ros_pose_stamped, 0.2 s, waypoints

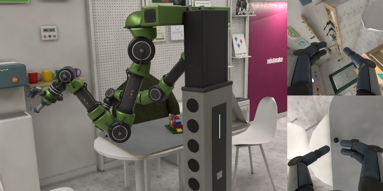R 669 -25 784, 0 -1 -100, -15 -99 1, 24, tips 0 -21 130, 12 20 131, -12 20 131. L 491 551 1112, 91 28 -29, -39 38 -84, 43, tips 0 31 145, 12 -29 146, -12 -29 146. Base. Camera -913 1263 1422, 68 -71 -20, -73 -68 -4
right_pose: {position: {x: 0.6693, y: -0.0248, z: 0.7837}, orientation: {x: 0.997, y: -0.077, z: 0.002, w: 0.003}}
right_gripper: {position: 0.0238}
right_thumb: {thumb_x: 0.0000, thumb_y: -0.0211, thumb_z: 0.1298}
right_index: {index_x: 0.0115, index_y: 0.0197, index_z: 0.1307}
right_middle: {middle_x: -0.0115, middle_y: 0.0200, middle_z: 0.1307}
left_pose: {position: {x: 0.4906, y: 0.5509, z: 1.1120}, orientation: {x: -0.509, y: 0.623, z: -0.225, w: 0.550}}
left_gripper: {position: 0.0428}
left_thumb: {thumb_x: 0.0000, thumb_y: 0.0305, thumb_z: 0.1453}
left_index: {index_x: 0.0115, index_y: -0.0294, index_z: 0.1463}
left_middle: {middle_x: -0.0115, middle_y: -0.0294, middle_z: 0.1463}
base: {forward: 0.0000, left: 0.0000, turn_left: 0.000}

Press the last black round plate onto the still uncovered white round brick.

right_pose: {position: {x: 0.6686, y: -0.0252, z: 0.7658}, orientation: {x: 0.997, y: -0.077, z: 0.000, w: 0.000}}
right_thumb: {thumb_x: 0.0000, thumb_y: -0.0204, thumb_z: 0.1299}
right_index: {index_x: 0.0115, index_y: 0.0198, index_z: 0.1306}
right_middle: {middle_x: -0.0115, middle_y: 0.0192, middle_z: 0.1305}
left_pose: {position: {x: 0.4907, y: 0.5508, z: 1.1122}, orientation: {x: -0.509, y: 0.623, z: -0.224, w: 0.550}}
left_gripper: {position: 0.0431}
left_thumb: {thumb_x: 0.0000, thumb_y: 0.0302, thumb_z: 0.1455}
left_index: {index_x: 0.0115, index_y: -0.0297, index_z: 0.1463}
left_middle: {middle_x: -0.0115, middle_y: -0.0297, middle_z: 0.1463}
base: {forward: 0.0000, left: -0.0001, turn_left: 0.000}
